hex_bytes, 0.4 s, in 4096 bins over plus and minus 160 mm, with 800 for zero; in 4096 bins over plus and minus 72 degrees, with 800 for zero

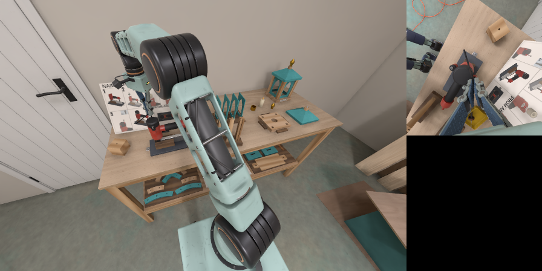R -261 394 537, -1 100 0, -90 -1 44, 3. Base. Camera 618, 0 72 69, 100 0 0

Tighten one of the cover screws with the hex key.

7EB829802808800D9FFFE800800800
